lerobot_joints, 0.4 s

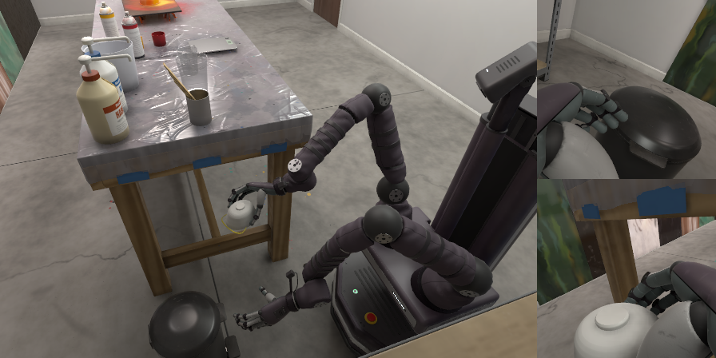R joints 23 6 28 121 60 -33 -14, 628 -263 668, 71 30 -64, 51 -84 17, 86, tips 15 -10 140, 20 89 141, 4 92 141, -12 91 136, -27 89 121. L joints -36 60 -14 110 21 -48 54, 665 -61 431, 49 -69 -53, -82 -57 -2, 114, tips 15 24 137, 21 -109 141, 4 -109 140, -13 -110 136, -28 -111 118. Torso joints 94. Camera 804 543 1550, -24 -71 -66, -95 32 0
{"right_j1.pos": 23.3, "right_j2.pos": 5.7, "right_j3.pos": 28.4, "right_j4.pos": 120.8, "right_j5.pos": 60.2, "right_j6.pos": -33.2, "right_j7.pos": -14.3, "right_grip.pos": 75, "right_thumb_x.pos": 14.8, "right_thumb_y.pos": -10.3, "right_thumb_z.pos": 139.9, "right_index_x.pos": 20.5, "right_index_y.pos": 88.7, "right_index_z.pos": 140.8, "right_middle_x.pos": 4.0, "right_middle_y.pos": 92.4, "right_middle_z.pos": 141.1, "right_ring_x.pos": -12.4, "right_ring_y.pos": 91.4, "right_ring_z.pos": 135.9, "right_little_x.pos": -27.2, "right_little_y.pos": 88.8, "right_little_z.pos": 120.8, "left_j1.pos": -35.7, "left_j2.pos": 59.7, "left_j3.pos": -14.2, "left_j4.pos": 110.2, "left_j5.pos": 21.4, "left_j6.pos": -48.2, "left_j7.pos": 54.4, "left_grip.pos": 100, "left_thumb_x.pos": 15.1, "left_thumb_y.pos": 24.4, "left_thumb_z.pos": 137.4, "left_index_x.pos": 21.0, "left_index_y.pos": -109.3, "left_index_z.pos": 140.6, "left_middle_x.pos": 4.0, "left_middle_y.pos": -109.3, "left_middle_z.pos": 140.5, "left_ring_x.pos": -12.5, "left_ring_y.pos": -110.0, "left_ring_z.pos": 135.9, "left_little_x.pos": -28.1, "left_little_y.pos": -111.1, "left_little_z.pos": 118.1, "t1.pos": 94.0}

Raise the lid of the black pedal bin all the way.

{"right_j1.pos": 23.3, "right_j2.pos": 5.7, "right_j3.pos": 28.4, "right_j4.pos": 120.8, "right_j5.pos": 60.1, "right_j6.pos": -33.3, "right_j7.pos": -14.2, "right_grip.pos": 62, "right_thumb_x.pos": 15.1, "right_thumb_y.pos": -5.8, "right_thumb_z.pos": 140.7, "right_index_x.pos": 20.3, "right_index_y.pos": 85.0, "right_index_z.pos": 140.7, "right_middle_x.pos": 4.0, "right_middle_y.pos": 91.6, "right_middle_z.pos": 141.0, "right_ring_x.pos": -12.4, "right_ring_y.pos": 91.6, "right_ring_z.pos": 135.9, "right_little_x.pos": -27.3, "right_little_y.pos": 89.4, "right_little_z.pos": 120.9, "left_j1.pos": -35.6, "left_j2.pos": 59.8, "left_j3.pos": -14.2, "left_j4.pos": 110.2, "left_j5.pos": 21.2, "left_j6.pos": -48.2, "left_j7.pos": 54.5, "left_grip.pos": 100, "left_thumb_x.pos": 15.0, "left_thumb_y.pos": 24.4, "left_thumb_z.pos": 137.4, "left_index_x.pos": 21.1, "left_index_y.pos": -109.3, "left_index_z.pos": 140.6, "left_middle_x.pos": 4.0, "left_middle_y.pos": -109.3, "left_middle_z.pos": 140.5, "left_ring_x.pos": -12.6, "left_ring_y.pos": -110.0, "left_ring_z.pos": 135.9, "left_little_x.pos": -28.1, "left_little_y.pos": -111.1, "left_little_z.pos": 118.1, "t1.pos": 50.5}
